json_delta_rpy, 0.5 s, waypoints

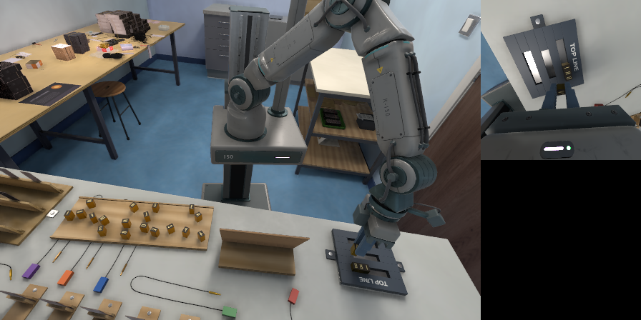R 539 246 875, 14 -5 -99, 93 -35 15, 16. Base. Camera 793 -91 1381, -74 8 -66, 6 100 6

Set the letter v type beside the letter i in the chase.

{"arm": {"position": {"x": 33.5, "y": 43.5, "z": -8.8}, "rotation": {"roll": -0.1, "pitch": -1.4, "yaw": 8.7}, "grip": 0.00}}
